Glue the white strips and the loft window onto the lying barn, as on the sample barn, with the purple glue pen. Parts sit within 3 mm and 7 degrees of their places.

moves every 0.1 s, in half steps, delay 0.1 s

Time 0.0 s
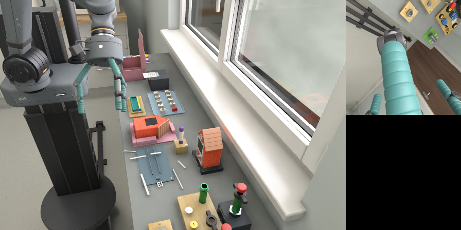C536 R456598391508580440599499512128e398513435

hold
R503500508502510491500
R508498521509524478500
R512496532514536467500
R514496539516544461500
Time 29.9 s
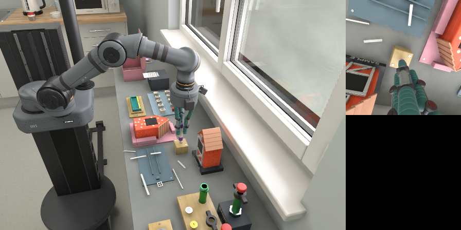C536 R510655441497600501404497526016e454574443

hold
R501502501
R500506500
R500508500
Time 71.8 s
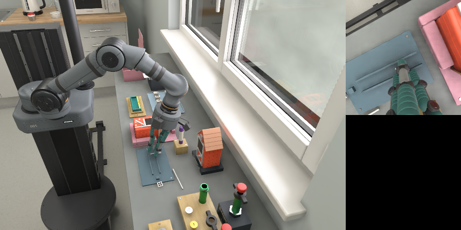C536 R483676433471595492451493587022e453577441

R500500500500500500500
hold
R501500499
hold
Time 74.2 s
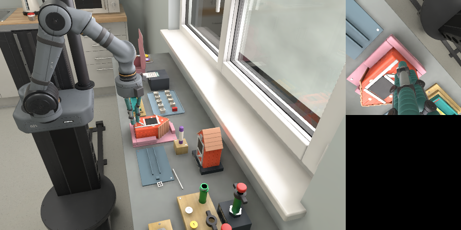C536 R461658460502600500403502476014e414550445

hold
hold
R501502499
R500504497
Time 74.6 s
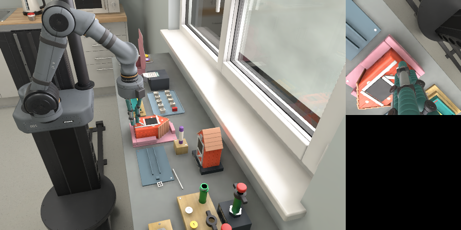C536 R461659460500600500403500476014e415551446

R498506496499502499500
R500506497
R500506500
R500506500
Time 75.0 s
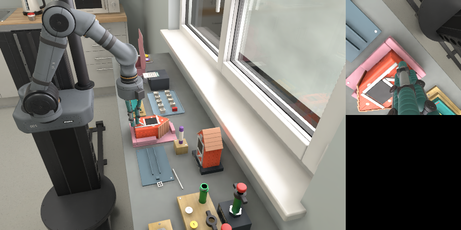C536 R461660460501600500403501476014e415551446

R500506500
R500504500
R500502500
R500502500
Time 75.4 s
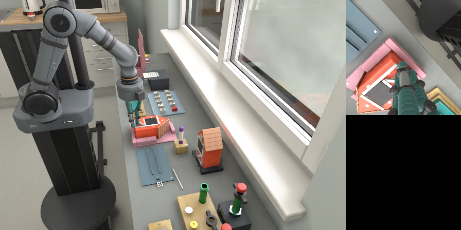C536 R461661460501600500403501477014e416551446

R500504500
hold
R500502500
R500500500
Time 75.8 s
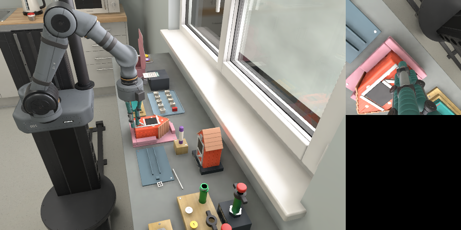C536 R461661460501600500403501476014e416551446

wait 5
R500500500500500500505
hold
hold
hold
R501494499
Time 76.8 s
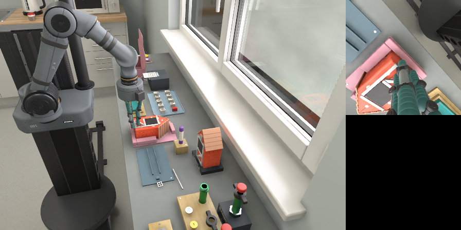C536 R461661460501600500403501476019e416551446

R503482497500498500500
R510476482500494494500
R524482455497484482503
R537490431494476473504
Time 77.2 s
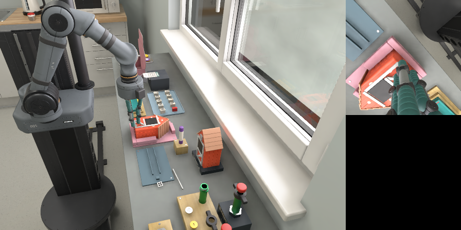C536 R462658458503600500403502474019e414550445

R545498417490472472500
R549506412484470475500
R548514409483470483500
R547520411482470490504
